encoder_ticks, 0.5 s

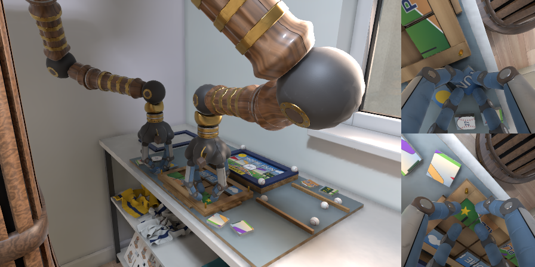R joints 55 50 -126 116 39 -82 -12, 411 -100 56, 0 0 -100, 1 100 0, 40, tips 0 -30 179, 30 0 179, 0 30 179, -30 0 179. L joints 79 46 -133 118 31 -83 82, 394 194 37, 1 1 -100, -93 -37 -1, 27, tips 0 22 178, 25 1 179, 0 -24 179, -25 0 179. Torso joints 534. Base. Camera -50 -713 488, 55 78 -31, 82 -58 0
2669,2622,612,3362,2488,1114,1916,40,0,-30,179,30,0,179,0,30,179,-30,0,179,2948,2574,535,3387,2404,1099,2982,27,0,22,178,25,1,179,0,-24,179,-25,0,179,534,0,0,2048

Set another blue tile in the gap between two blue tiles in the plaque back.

2696,2616,666,3381,2507,1060,1993,41,0,-31,179,31,0,179,0,31,179,-32,0,179,2918,2582,567,3422,2427,1060,2960,12,0,10,172,3,0,168,0,-4,168,-3,0,168,534,0,0,2048
